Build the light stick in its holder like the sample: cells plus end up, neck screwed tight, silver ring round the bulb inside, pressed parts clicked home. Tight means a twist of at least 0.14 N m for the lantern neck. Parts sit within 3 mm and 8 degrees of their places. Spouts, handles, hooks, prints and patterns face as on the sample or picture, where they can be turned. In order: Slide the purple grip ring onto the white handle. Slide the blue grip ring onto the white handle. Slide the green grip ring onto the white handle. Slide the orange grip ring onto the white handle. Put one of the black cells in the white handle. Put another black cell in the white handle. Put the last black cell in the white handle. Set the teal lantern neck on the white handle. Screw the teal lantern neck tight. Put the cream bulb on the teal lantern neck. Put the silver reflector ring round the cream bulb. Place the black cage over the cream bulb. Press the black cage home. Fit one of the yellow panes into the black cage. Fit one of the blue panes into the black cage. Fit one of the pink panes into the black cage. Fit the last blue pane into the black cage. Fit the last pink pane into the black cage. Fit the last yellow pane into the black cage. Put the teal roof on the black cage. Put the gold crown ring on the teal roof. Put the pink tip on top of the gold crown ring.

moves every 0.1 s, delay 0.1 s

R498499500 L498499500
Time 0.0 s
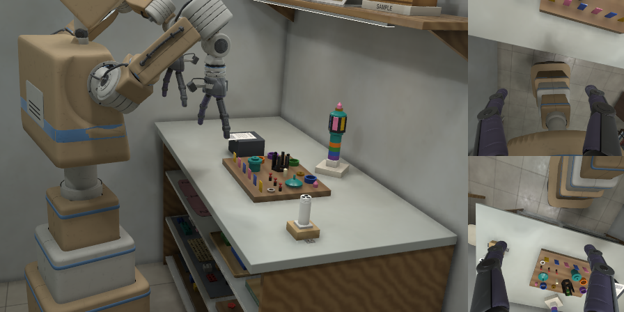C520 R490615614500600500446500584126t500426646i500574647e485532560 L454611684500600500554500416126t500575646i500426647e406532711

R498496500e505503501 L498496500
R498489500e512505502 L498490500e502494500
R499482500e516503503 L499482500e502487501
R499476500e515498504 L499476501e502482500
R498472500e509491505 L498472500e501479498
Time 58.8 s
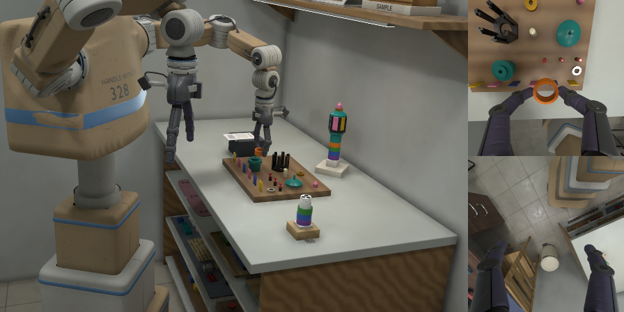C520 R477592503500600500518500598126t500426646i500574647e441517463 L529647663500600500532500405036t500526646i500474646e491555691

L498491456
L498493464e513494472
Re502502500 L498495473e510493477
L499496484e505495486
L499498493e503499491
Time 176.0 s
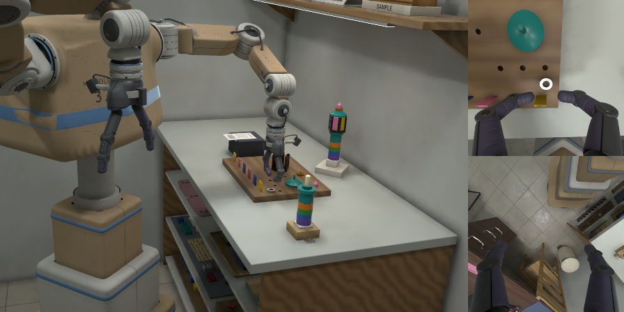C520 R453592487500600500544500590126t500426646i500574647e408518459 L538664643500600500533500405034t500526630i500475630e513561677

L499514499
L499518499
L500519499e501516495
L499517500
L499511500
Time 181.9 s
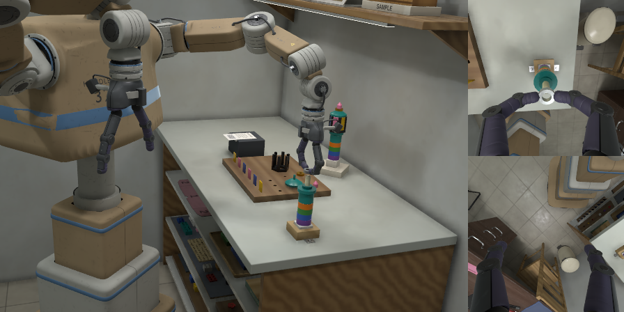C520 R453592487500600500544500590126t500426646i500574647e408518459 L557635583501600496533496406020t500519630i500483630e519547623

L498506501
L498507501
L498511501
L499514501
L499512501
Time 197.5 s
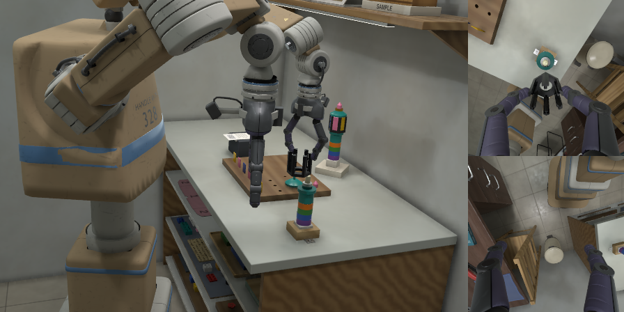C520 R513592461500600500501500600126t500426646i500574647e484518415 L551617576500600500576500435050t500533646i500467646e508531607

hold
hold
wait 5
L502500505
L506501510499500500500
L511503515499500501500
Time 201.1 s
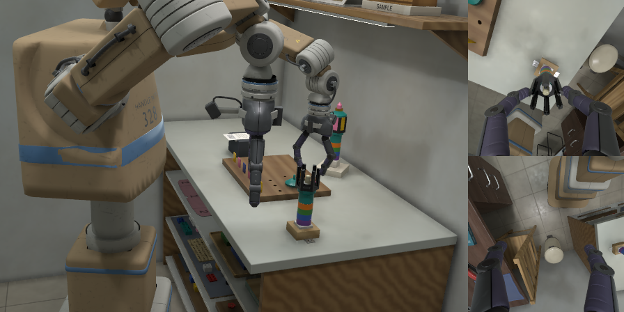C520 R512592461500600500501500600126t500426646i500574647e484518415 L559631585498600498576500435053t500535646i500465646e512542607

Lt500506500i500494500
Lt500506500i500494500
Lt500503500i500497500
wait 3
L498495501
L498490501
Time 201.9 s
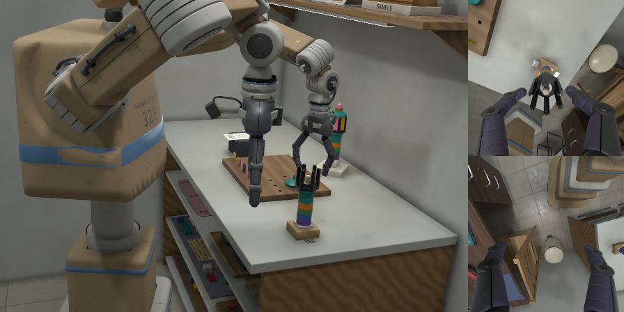C520 R512592461500600500501500600126t500426646i500574647e484518415 L559631585498600498576500435065t500541646i500460646e512542607

L498486501
L498486500
L498490500
hold
hold
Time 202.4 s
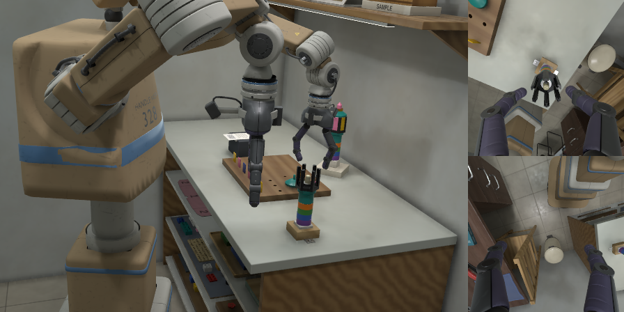C520 R512592461500600500501500600126t500426646i500574647e484518415 L559626585498600497576500435065t500541646i500460646e511539607

hold
L498498500500495500500t500488500i500512500
L497498499501490499500t500497500i500505500
L496499498501487499500t500491499i500513498
L496499498501485500500t500495500i500505500
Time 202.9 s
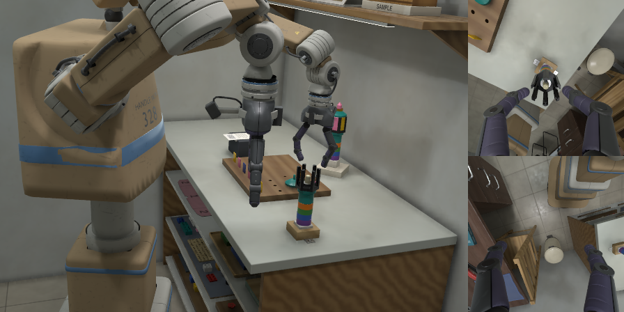C520 R512592461500600500501500600126t500426646i500574647e484518415 L559625585498600498581500441052t500534646i500466647e511539607

L496499498501485500500t500495500i500504500
L496499497501485499500i500502500
L496499497500485499500t500491498i500514497
L496500498500485500500t500496499i500505499
L496500499501487500500t500501500i500497501
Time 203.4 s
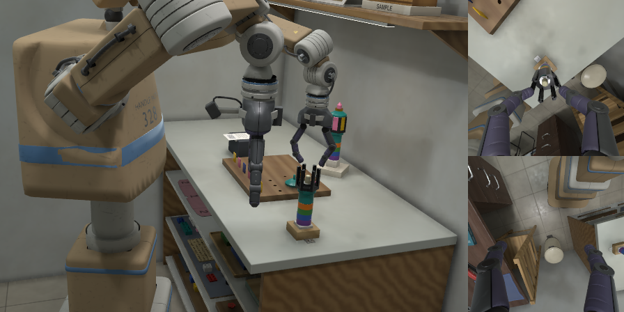C520 R512592461500600500501500600126t500426646i500574647e484518415 L557625583500600499594500466037t500528646i500474645e511540608

L496499499501490500500t500504501
L497502499500494500500t500503501
L498506500
L499508501
L499509501
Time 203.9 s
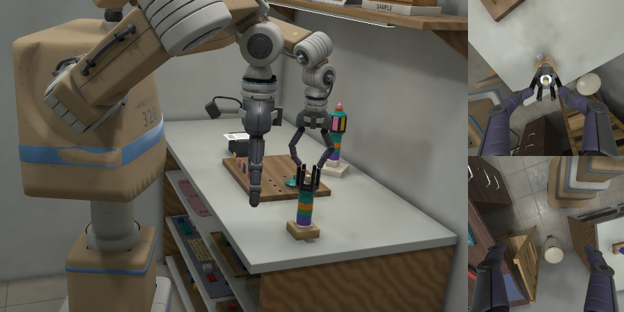C520 R512592461500600500501500600126t500426646i500574647e484518415 L557627582500600500598500481040t500529646i500472646e511541608

L498512501i500500501
L498515502t500496500i500505500
L498515502t500490498i500514498
Lt500483496i500524494
Lt500482495i500525493
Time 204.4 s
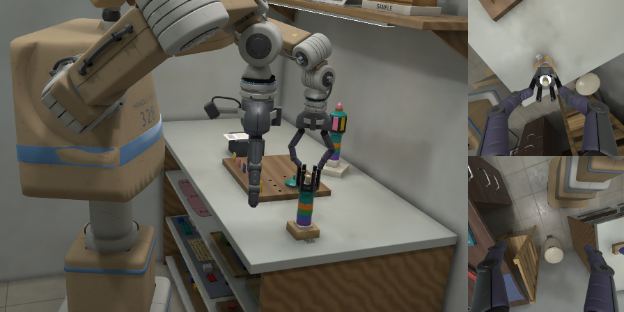C520 R512592460500600500501500600126t500426646i500574647e485518416 L557628582501600500598499481040t500528645i500471645e512542608

Lt500488497i500518496
Lt500511504i500491506
Lt500516505i500482510
Li500479511
Li500479511
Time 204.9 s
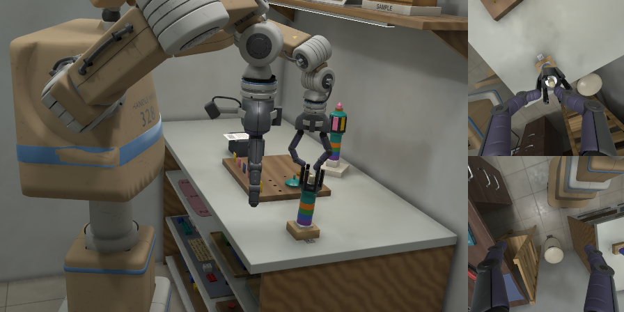C520 R512592461500600500501500600126t500426646i500574647e485518416 L556629582499600500598501481025t500525645i500483639e512543608

Lt500505501i500478511
Lt500508502i500478510
L500500502500500500500t500511503i500479508
Lt500513503i500479507
Lt500512502i500481504
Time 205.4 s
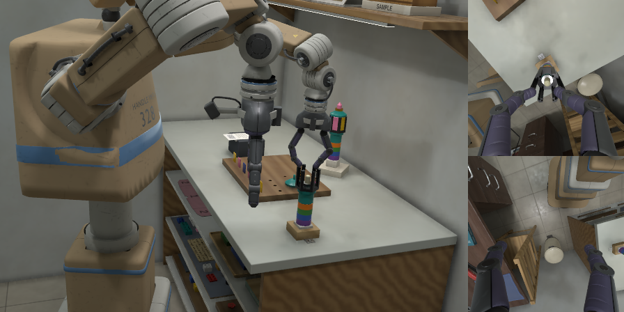C520 R512592461500600500501500600126t500426646i500574647e485518416 L556627582498600500598502481032t500523645i500474647e512542606

Lt500503500
Lt500497499i500492501
Lt500495499i500494500
Li500495500
R499499501 Li500497500
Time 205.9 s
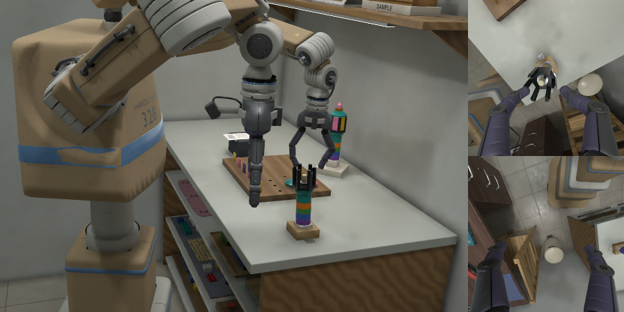C520 R512592461500600500501500600126t500426646i500574647e484518416 L557627582498600500598502482049t500531646i500464649e512542607

L498503501i500498500
L498502501i500499500
L498500501i500501500
L498499501i500501500
L498498501i500502499
Li500503499
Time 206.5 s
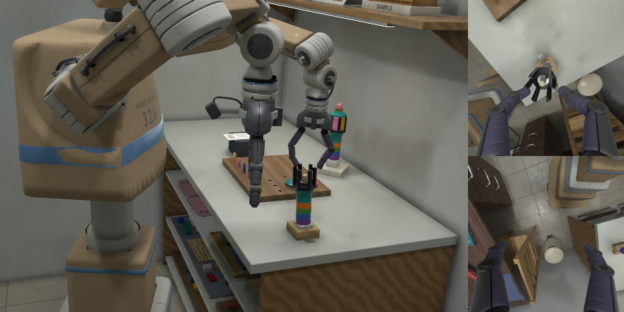C520 R513592461500600500501500600126t500426646i500574647e484518415 L556627582498600500598502481046t500529646i500466648e511542607

Li500504499
Li500504499
hold
hold
hold
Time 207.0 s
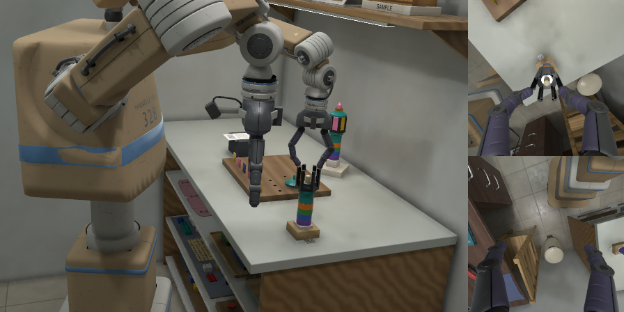C520 R512592461500600500501500600126t500426646i500574647e484518415 L556627583499600500598501481041t500529646i500471647e511541608

hold
hold
L498493501t500504500i500496500
L498488501
L498487500i500497500e498490495
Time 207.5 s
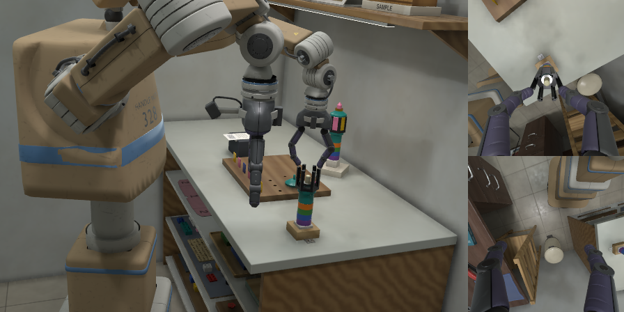C520 R512592461500600500501500600126t500426646i500574647e484518415 L556626583499600500598501481042t500530646i500471646e511541608

L498489500e498490495
L498493500
L498497501
hold
hold
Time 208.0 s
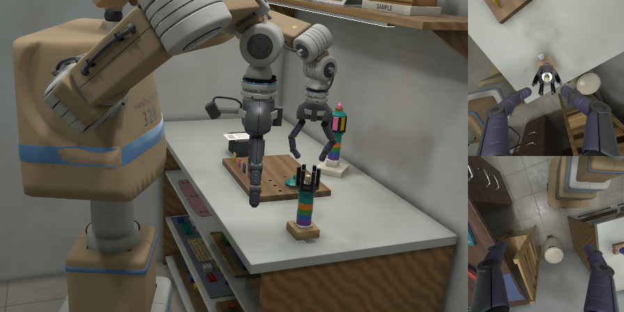C520 R512592461500600500501500600126t500426646i500574647e484518415 L556622583499600500598501481048t500533646i500468646e510537607

L495499506500498500500t500494500i500506500
L492499514500496500500t500488500i500512500
L487501525500493499500t500488500i500512500
L482504535500490499500t500488500i500512500
L480511539499490500500t500498499i500503499
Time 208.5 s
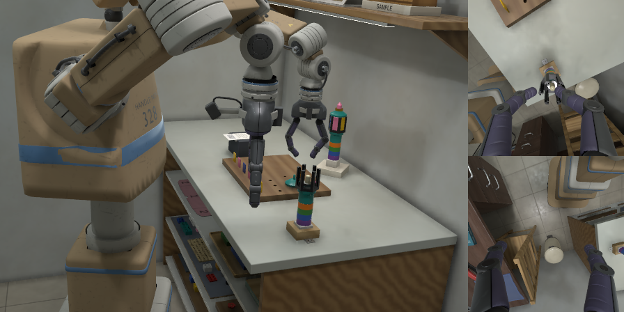C520 R512592460500600500501500600126t500426646i500574647e484518415 L553622590499600500599501489026t500521646i500478647e509537615

L480519540500491500500t500493497i500511496
L481524538500491500500t500499500i500502500
L481527537500491500500t500492498i500510497
L481527537500492500500t500488496i500516494
L481526536500492500500t500501501i500500501
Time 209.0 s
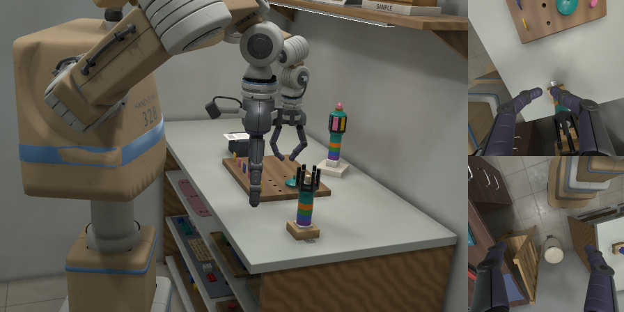C520 R512592461500600500501500600126t500426646i500574647e484518415 L543635612500600499600500507007t500513644i500489644e501543636

L481526536500492500500t500498500i500505499
L481527537501492500500t500506503i500492504
L482526536501492500500e486513516
L483525534500492499500i500493503
L485521530500493499500
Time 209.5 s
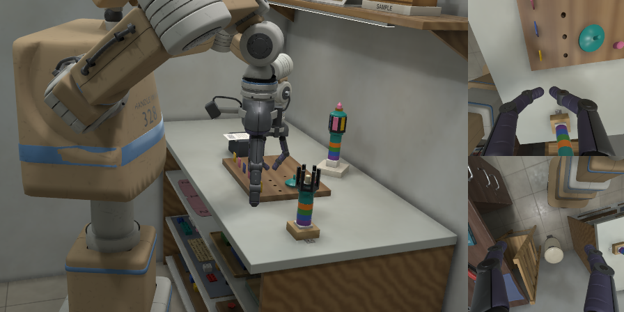C520 R512592461500600500501500600126t500426646i500574647e484518415 L534650632499600500598501522009t500514645i500488646e492551649

Re502500502 L487517525500494500500e488516511
L490512517501496500500
L493507511501497499500
L496502504
L498499501500500500500
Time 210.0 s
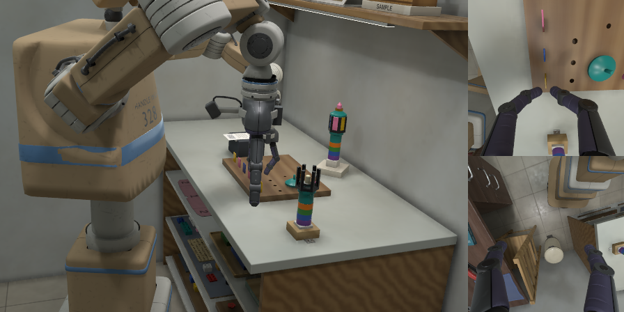C520 R512592461500600500501500600126t500426646i500574647e484518416 L529658643500600500595500531012t500515646i500486647e486558655

hold
hold
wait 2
L499498498
L500498496
hold
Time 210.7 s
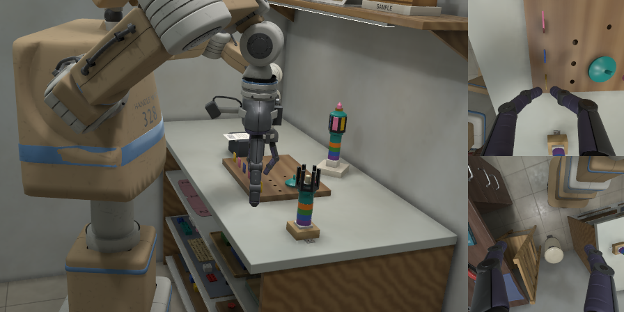C520 R512592461500600500501500600126t500426646i500574647e484518416 L529658643500600500595500530012t500515646i500486647e486558656

hold
hold
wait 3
L499504500
L498511501
L498514501
